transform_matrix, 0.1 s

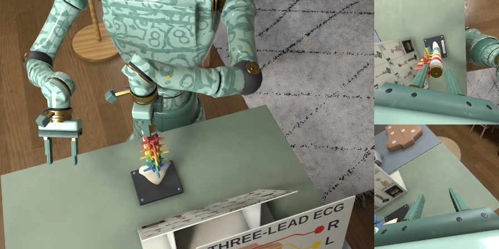R 594 -171 221, 64 10 -76, 15 -99 0, 61. L 490 67 312, 1 2 -100, -100 -7 -1, 42. Base. Camera 1144 300 1218, -59 -11 -80, -19 98 0
right matrix: 0.755 0.150 0.639 0.594 0.112 -0.989 0.099 -0.171 0.646 -0.003 -0.763 0.221; gripper: 0.061
left matrix: 0.072 -0.997 0.013 0.490 -0.997 -0.071 0.019 0.067 -0.018 -0.014 -1.000 0.312; gripper: 0.042
base: 0.000 0.000 0.000

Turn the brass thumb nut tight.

right matrix: 0.754 0.150 0.639 0.594 0.112 -0.989 0.099 -0.171 0.647 -0.003 -0.763 0.222
left matrix: 0.073 -0.997 0.013 0.490 -0.997 -0.073 0.017 0.066 -0.016 -0.014 -1.000 0.311; gripper: 0.044
